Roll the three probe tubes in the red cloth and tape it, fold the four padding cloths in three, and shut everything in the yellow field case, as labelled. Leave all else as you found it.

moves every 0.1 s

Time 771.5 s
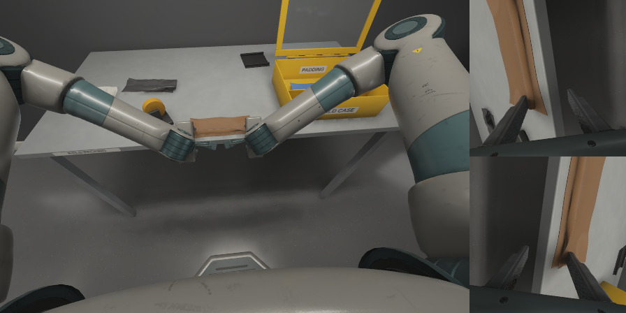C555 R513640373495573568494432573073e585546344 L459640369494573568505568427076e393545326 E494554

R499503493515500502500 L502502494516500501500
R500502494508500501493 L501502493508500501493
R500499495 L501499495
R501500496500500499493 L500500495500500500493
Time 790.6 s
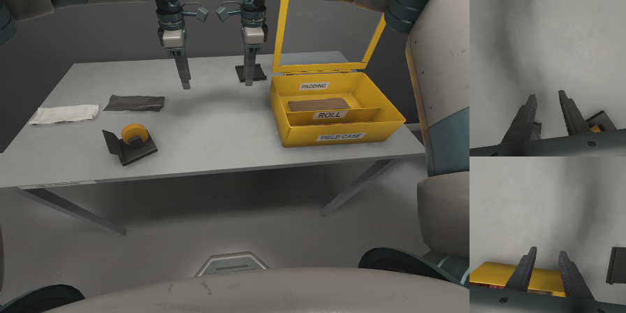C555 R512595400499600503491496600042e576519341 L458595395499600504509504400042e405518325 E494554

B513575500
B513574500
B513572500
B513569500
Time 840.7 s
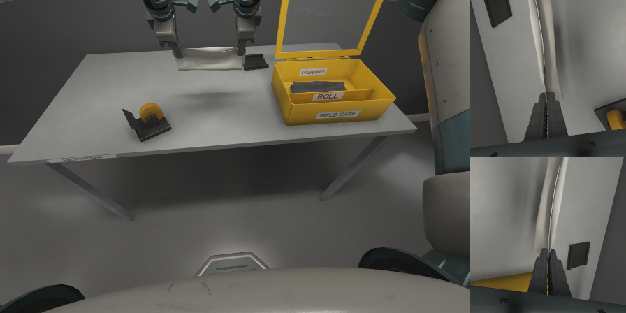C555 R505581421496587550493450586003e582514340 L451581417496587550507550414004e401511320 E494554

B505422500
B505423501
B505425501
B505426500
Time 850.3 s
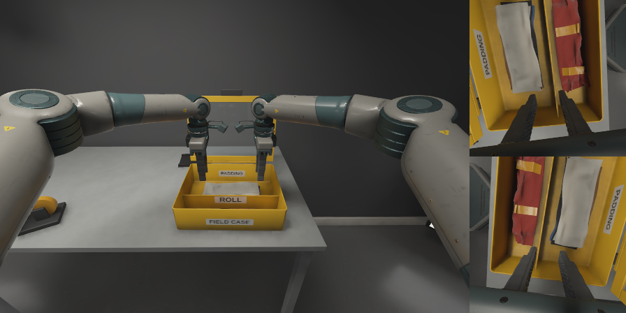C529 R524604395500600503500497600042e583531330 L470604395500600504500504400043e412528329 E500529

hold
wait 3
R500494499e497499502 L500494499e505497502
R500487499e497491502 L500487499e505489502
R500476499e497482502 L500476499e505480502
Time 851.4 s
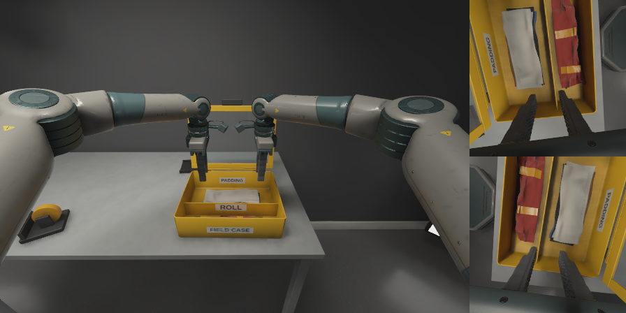C529 R524603395500600504500496600042e583530330 L470603395500600504500504400043e412527329 E500529

R500470499e496475502 L500470499e504475502
R500475499e497477502 L500475499e504477503
R500482499e497482503 L500482499e504482503
hold
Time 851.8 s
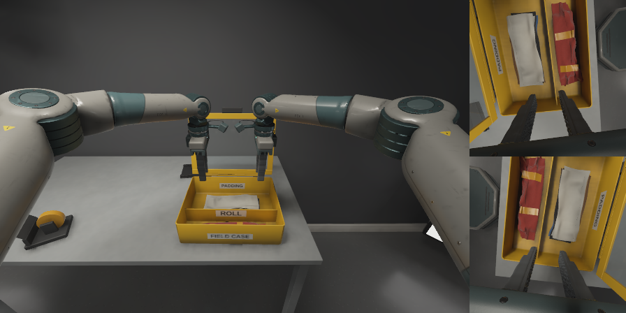C529 R524603394500600503500497600042e583531330 L470603395500600504500504400043e412527329 E500529

hold
hold
hold
hold
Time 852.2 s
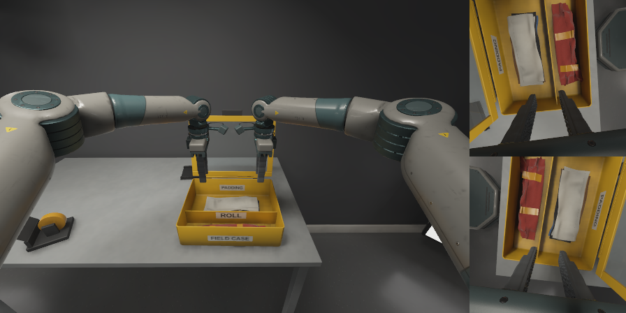C529 R524604394500600503500497600042e583531330 L470604395500600504500504400043e412528329 E500529

hold
B502500500
B509499500
B519497500
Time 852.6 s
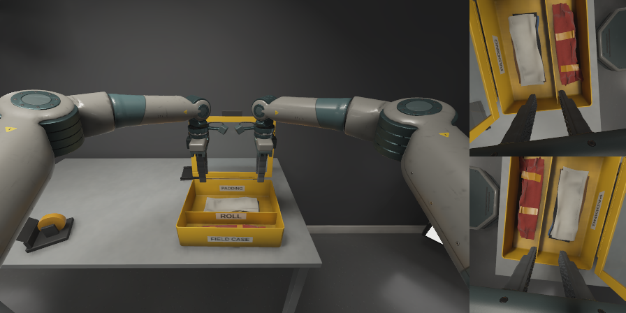C529 R524604395500600504500496600042e583532331 L470604395500600504500504400043e412528330 E500529

B529496500
B532495500
B528496500
B517497500
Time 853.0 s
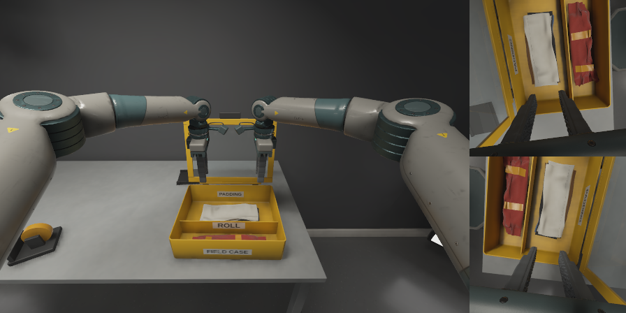C529 R524605394500600503500497600042e582531327 L470605394500600503500503400043e412528326 E500529

hold
R499493491
hold
hold
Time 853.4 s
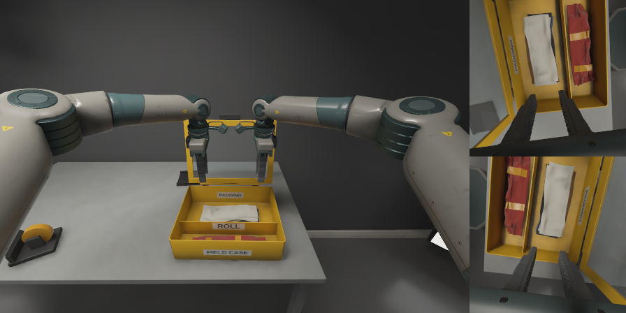C529 R524603394500600504500496600042e584531331 L470603394500600504500504400043e412527330 E500529

hold
hold
hold
hold
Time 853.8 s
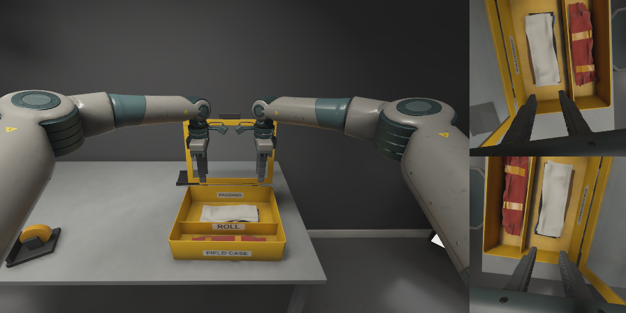C529 R524605394500600503500497600042e583531329 L470605394500600503500503400043e412528329 E500529

hold
hold
hold
hold
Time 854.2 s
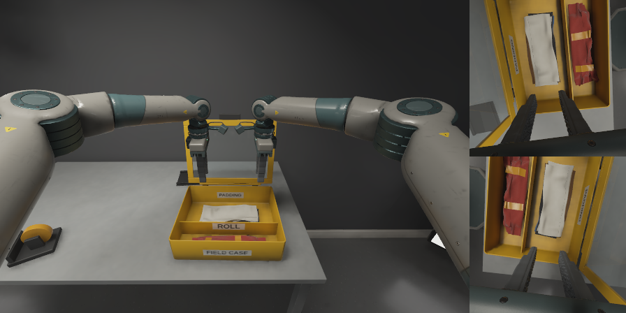C529 R524604395500600503500497600042e583531330 L470604395500600504500504400043e412528329 E500529

hold
R504499497500500500503 L501494499501500500500
R509498495500500500506 L503488500503500500504
R519498492 L507477504506500500500
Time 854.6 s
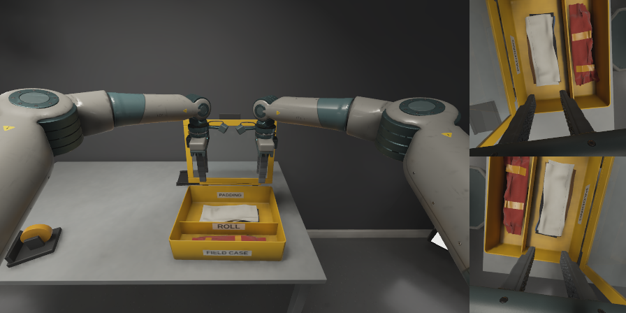C529 R525604394500600503500497600048e584531330 L470603395500600504500504400047e412527329 E500529

R528499488499500500505 L511467507509501500500
R536499484 L515455511512501500500
R542499480498500500505 L517447514514501500504
R544499477498500500500 L519444517516501500500
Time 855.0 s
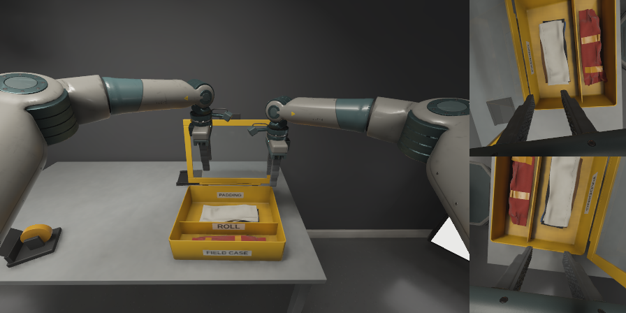C529 R536604389500600502500498600058e594531327 L475590399500598517499517402051e413521327 E500529

R544499474498500500505 L519443519516501500503
R543500473498500500500 L519442521516501500500
R541500471498500500506 L519442523516500500503e522476493
R540501470e539500478 L520441526516500500500e525477493
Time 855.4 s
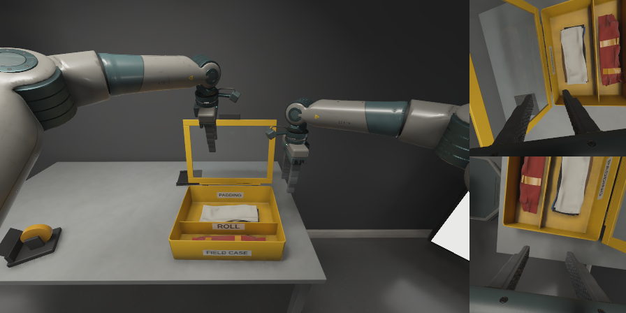C529 R549604382500600501500499600069e608531321 L481572406500594533498533406057e417512324 E500529

R538501467499500500505e538499477 L521442528516500500500e528479494
R537502465 L520444531516500500500
R535503464499500500504 L521448533516500499505
R532504464 L520454538516500499500
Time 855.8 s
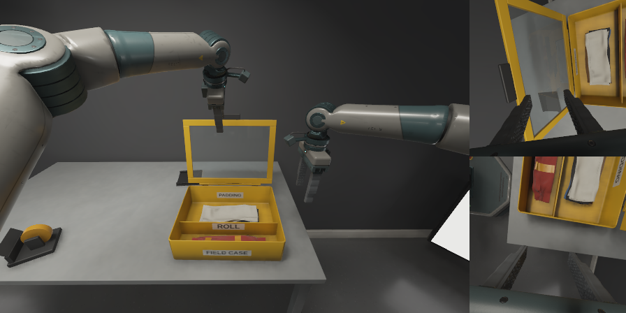C529 R560605373500600501500499600078e620531313 L486557414501588547498547412062e426506323 E500529

R527504467 L519460543516500499500
R520503473 L517469549515500500500
R514502481 L515479552513500500500
R507501488 L510494550510500500500
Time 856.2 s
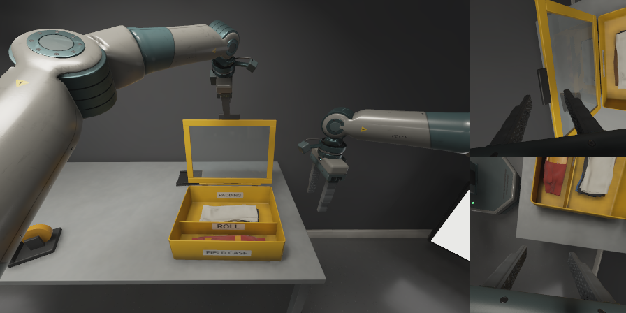C529 R567607364500600500500500600078e629532306 L493546431501580560499560420062e437507324 E500529

L506507544507500500503
R500499497 L502515533
L499515522
L498510512
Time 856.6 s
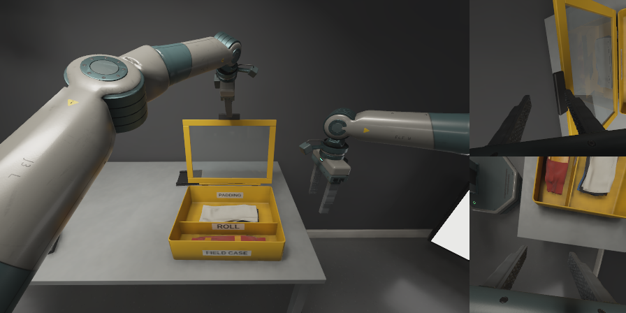C529 R568607362500600500500500600078e630532304 L495550442501577564499564423065e448515327 E500529

L498505504
hold
hold
hold
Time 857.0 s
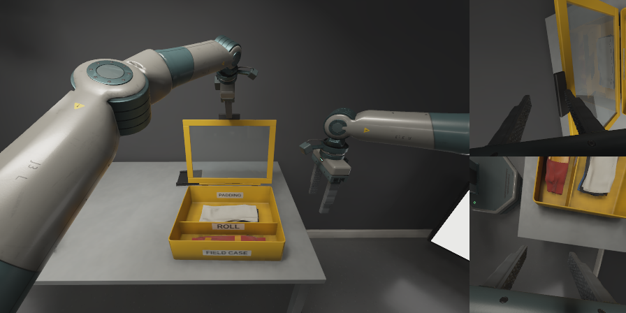C529 R568607363500600500500500600078e630532305 L495551443501577564499564423065e449516328 E500529

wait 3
R498498498 L498499497
hold
hold
R498499499 L498499497
hold
hold
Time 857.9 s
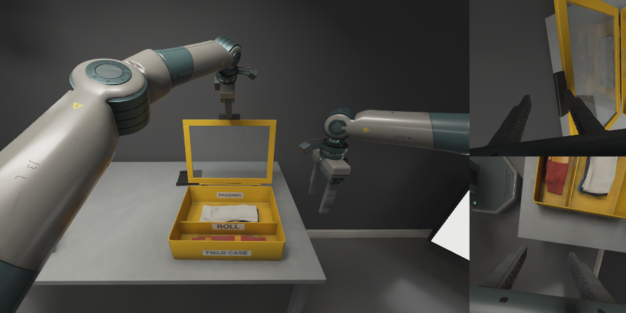C529 R568607362500600500500500600078e630532305 L494551443501577564499564423065e448516328 E500529

hold
L498502497
L499505496500500500496
L499511494499500500500
L499516493498500500495
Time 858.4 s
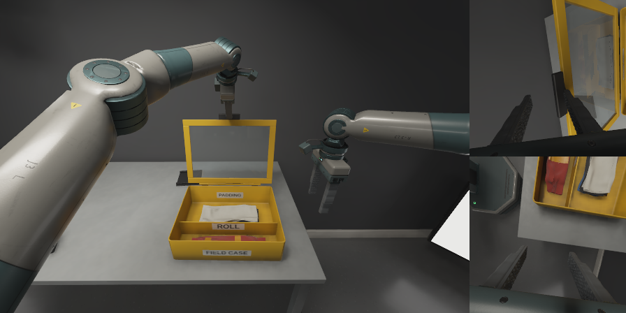C529 R568607363500600500500500600078e630532305 L495552442501577564499564423061e447516328 E500529

L499520493
L499521494498500500500
L499518494
L498513495498500500500
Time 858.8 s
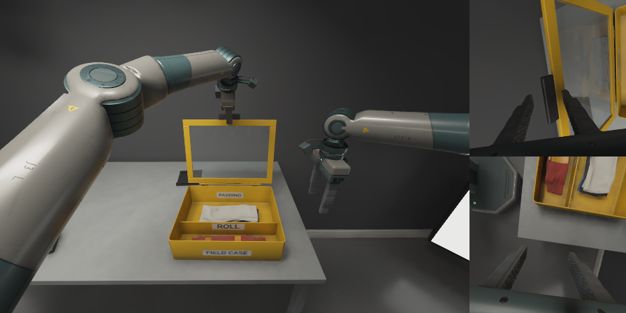C529 R568607363500600500500500600078e630532305 L495559441501578562499562422055e445518329 E500529

hold
hold
hold
hold
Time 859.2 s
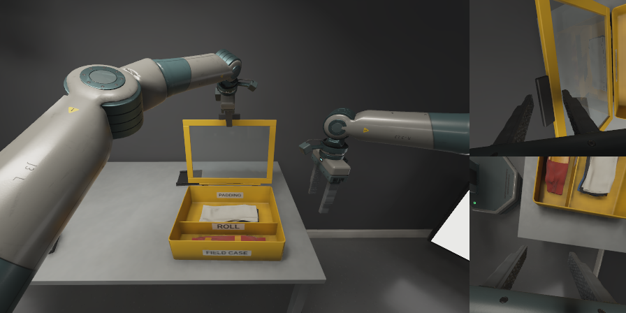C529 R568607362500600500500500600078e630532305 L494561440501579561498561421055e444518329 E500529

L499499496500500500492
L499499494
L498498491501500500500
L498496488
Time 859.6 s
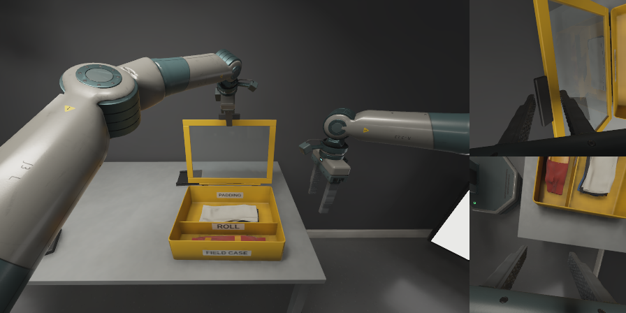C529 R568607362500600500500500600078e630532305 L494561439501579562498562421047e443518329 E500529

L498496484
L498495480501500499496
L498496476
L499496473501500500497
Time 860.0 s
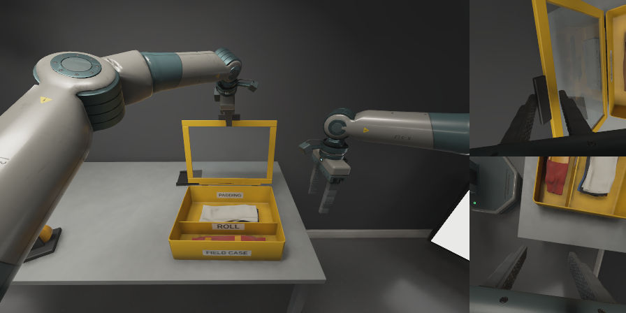C529 R568607363500600500500500600078e630532305 L494559434501578563499563422041e437514328 E500529

L499497471501500500500e482485491
L499498469e482484490
L498498468501500500500
L498498467501500500496
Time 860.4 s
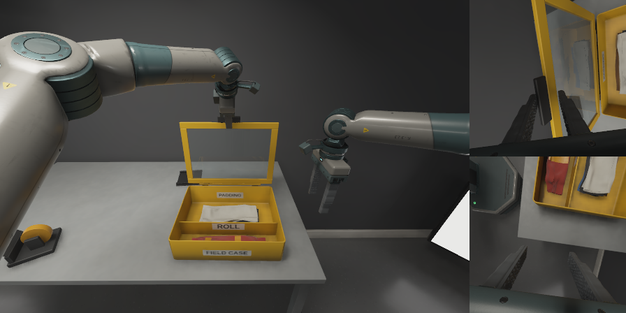C529 R568607363500600500500500600078e630532305 L494559425501577564499564423037e431508324 E500529

L498499467501500500500
L498500467
L498501467501500500500
L498503467501500500500
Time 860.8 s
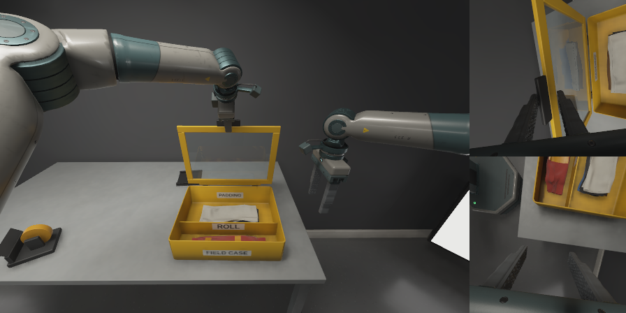C529 R568607363500600500500500600078e630532305 L494559415501576565498565424037e425503321 E500529

L499503468
L498504470501500499497
L499504474
L498503478
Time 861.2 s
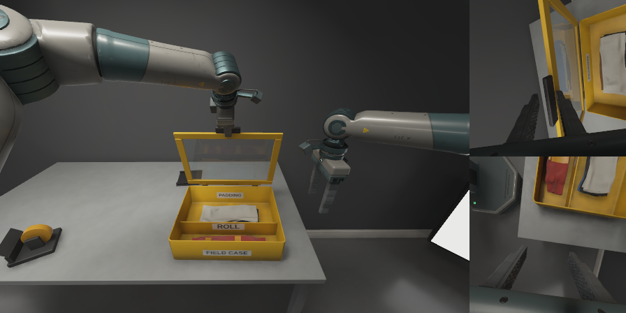C529 R568607363500600500500500600078e630532305 L494561406501575566499566425034e420500318 E500529

L498502485500500500500
hold
hold
hold
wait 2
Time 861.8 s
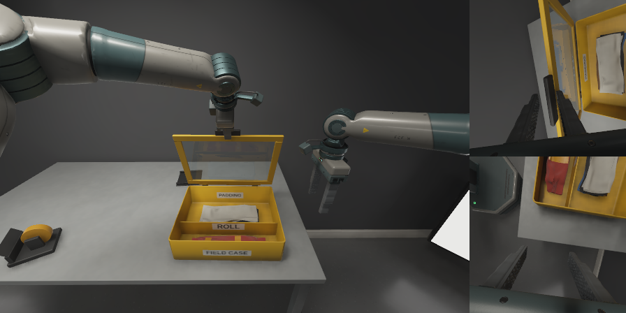C529 R568607363500600500500500600078e630532305 L494561404501575566499566425034e419499317 E500529

hold
hold
hold
L500499499
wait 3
L499501493501500500500e500498498
L499503485
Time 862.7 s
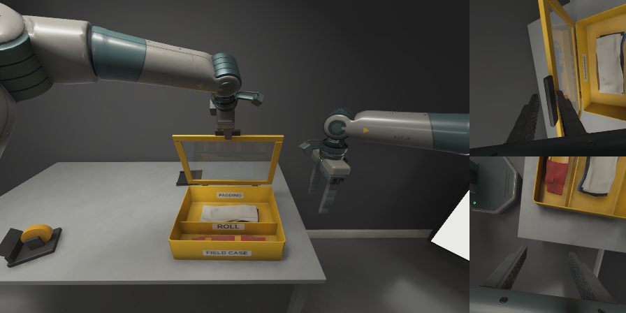C529 R568607363500600500500500600078e630532305 L494562403501575566499566425034e419499317 E500529

L498507475502500500500
L498509468502500500497
L498512464503500500500
L498514462503500500500
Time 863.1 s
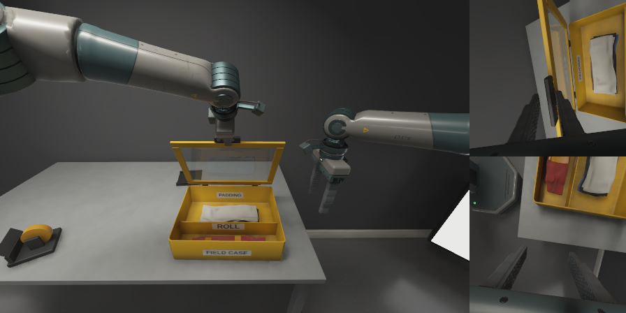C529 R568607363500600500500500600078e630532305 L494564395501573568498568427031e417497315 E500529

L498516462
L498518463502500500500e496496495
L498519464502500500500e498497497
L498521464503500500500e500498498
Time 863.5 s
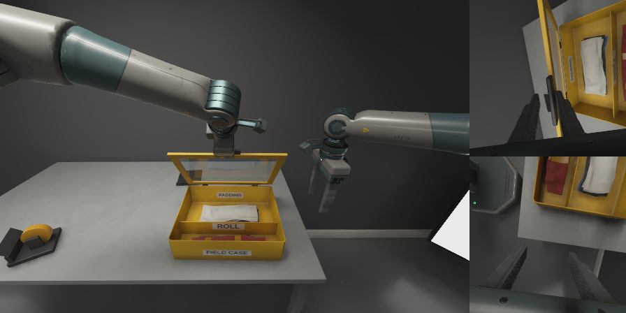C529 R568607363500600500500500600078e630532305 L494570383501571570498570429031e415495313 E500529

L498522465503500500500e501500501
L499523466503500500500e503502503
L499524467e505504505
L499526468502500500500e507506507
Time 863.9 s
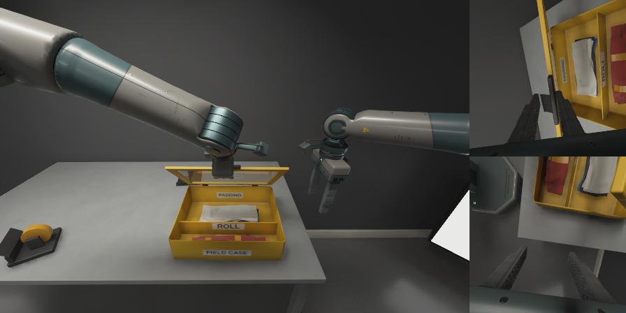C529 R568607363500600500500500600078e630532305 L493577374501569572498572431031e416495313 E500529

L499527469503500500500e509508509
L499528470e511510511
L499529472503500500500e513512512
L498530473503500500500e515514514
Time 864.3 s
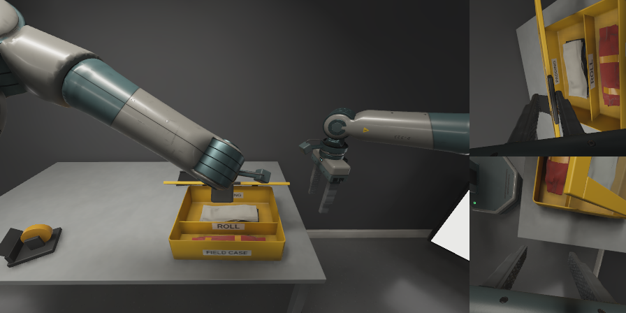C529 R568607363500600500500500600078e630532305 L493587364501566575498575434031e419497316 E500529

L499532474e517517515
L498533475503500500500e519519517
L499533477e521522518
L499534478503500499500e523525519
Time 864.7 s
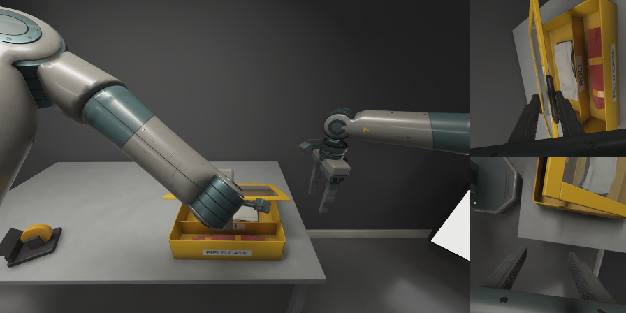C529 R568607363500600500500500600078e630532305 L493597357501564577498577436031e425502320 E500529

L499535480503500499500e523527519
L499536481503500500500
L499536483503500500500
L499536484503500500500
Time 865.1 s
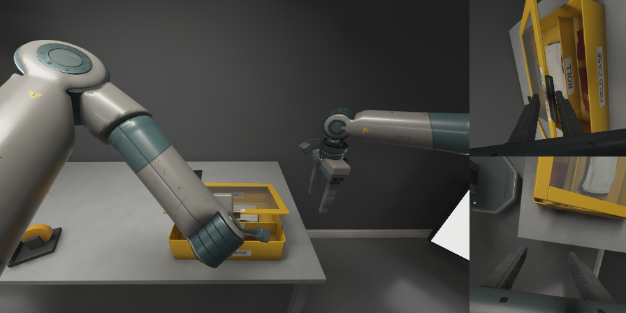C529 R568607363500600500500500600078e630532305 L493609352502562579499579438031e433511326 E500529

L499537485503500500500
L498538487503500500500e525540517
L499539488503500500500e524540516
L499538490e523540513
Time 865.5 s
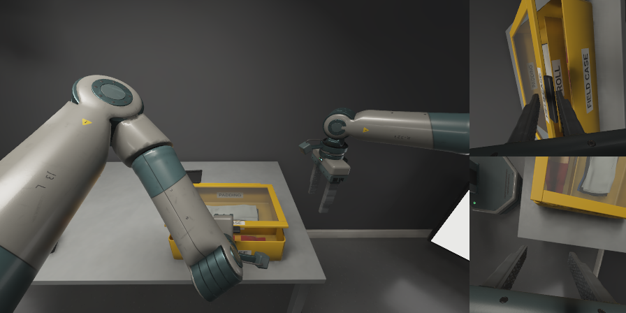C529 R568607363500600500500500600078e630532305 L493621348502559581499581441031e441523332 E500529

L499534492502500500500
L499528494502500500500
L499522496502500500500
L499519497502500500500
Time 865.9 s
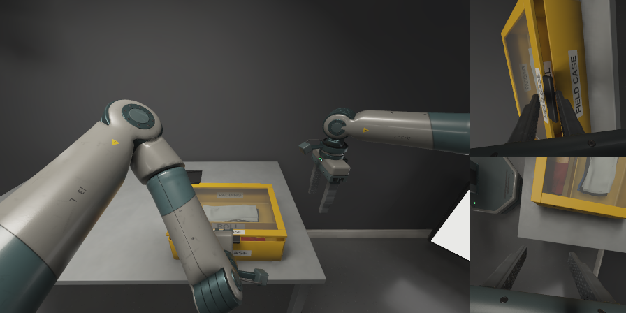C529 R568607363500600500500500600078e630532305 L493630346502558582499582442031e446534335 E500529

L499516497
L499514498
L499512498501500500500
L499510499
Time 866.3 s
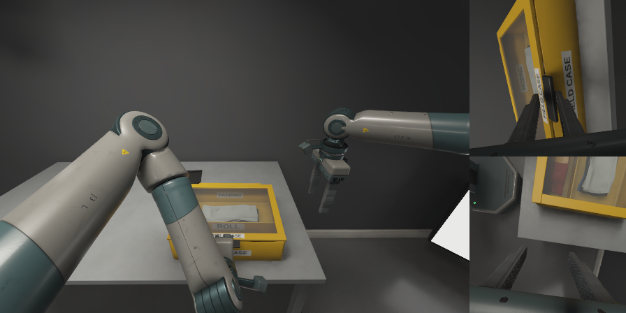C529 R568607363500600500500500600078e630532305 L493635346502557582499582443031e448540336 E500529

L499508499
L499507499501500500500
L499506498e503505501
hold
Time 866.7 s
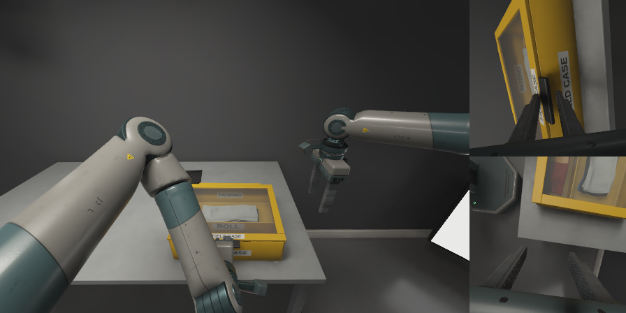C529 R568607363500600500500500600078e630532305 L493637346502556583499583444031e449543336 E500529

hold
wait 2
L499500500
L499501500
L499502501
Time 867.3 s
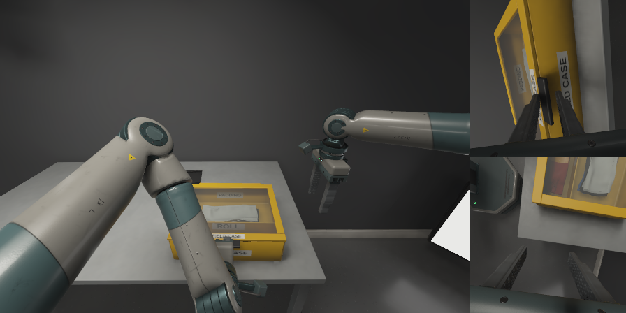C529 R568607363500600500500500600078e630532305 L493638346502556583499583444031e450543336 E500529

L499503500
hold
hold
hold
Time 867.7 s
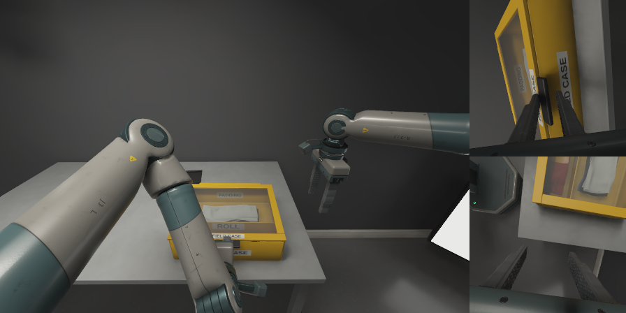C529 R568607363500600500500500600078e630532305 L493638347502555583499583445031e450544337 E500529

L499499499499500500509
L499497497499500500525
L499494496
L499493493500500500514
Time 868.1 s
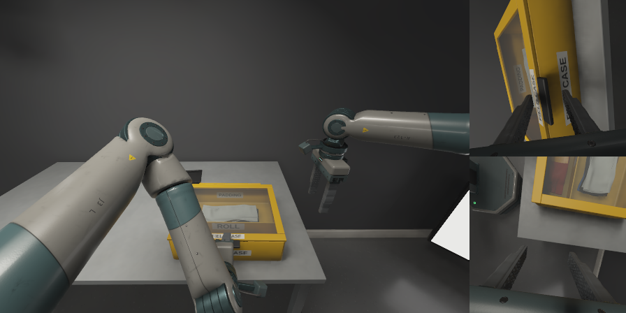C529 R568607363500600500500500600078e630532305 L493637346502556583499583444069e450543336 E500529

L499493492
L499495493
hold
hold
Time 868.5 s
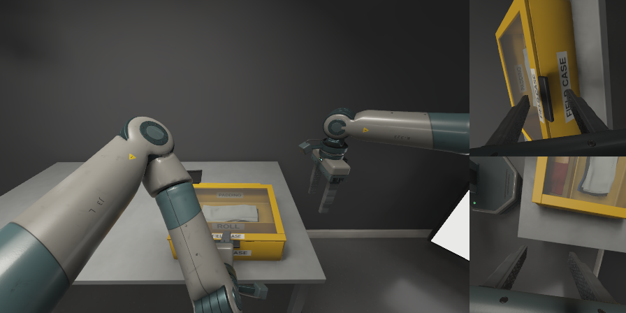C529 R568607363500600500500500600078e630532305 L493636344502556583498583444070e450542336 E500529

hold
B499500500
B492500500
L499499498 B478500500
B462500500
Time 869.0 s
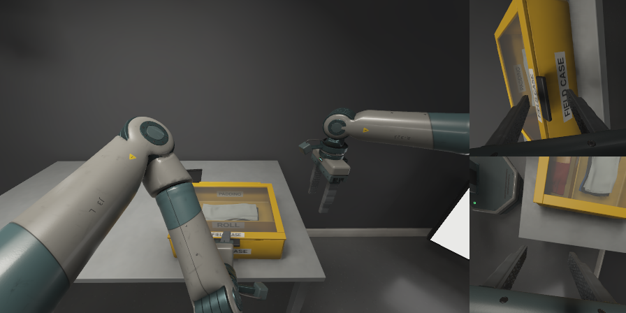C529 R568608362500600499500501600078e630532303 L493636343502556583498583444070e451542334 E500529

B449500500
B442499500
L499498497 B441499500
B445499500
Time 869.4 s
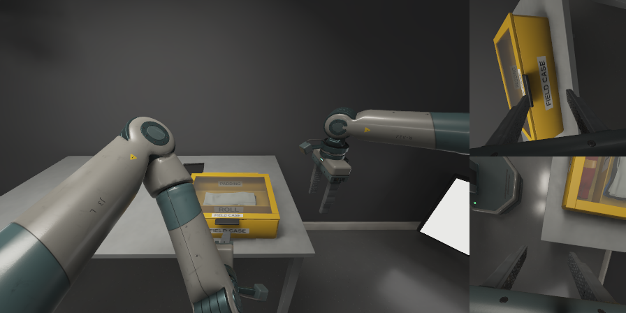C529 R568606363500600500500500600078e630532306 L493635344502555583498583445070e451543337 E500529

B454500500
B467500500
B483500500
hold
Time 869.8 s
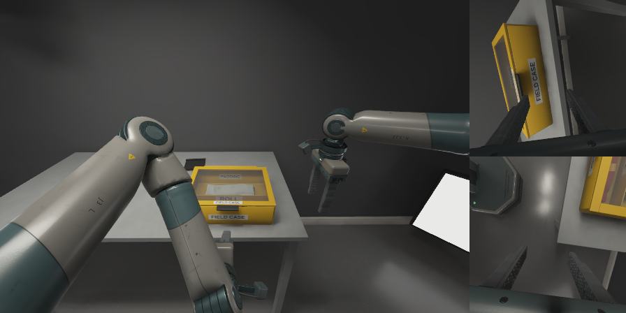C529 R568607364500600500500500600078e630533307 L493636345502555583498583445070e450543338 E500529

hold
hold
hold
hold
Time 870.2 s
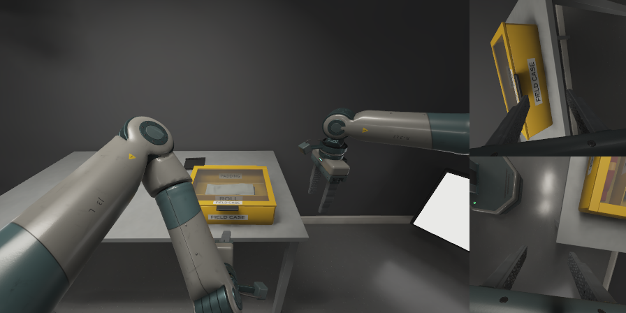C529 R568607363500600499500501600078e630532304 L493636344502556583498583444070e450542335 E500529

hold
hold
hold
hold
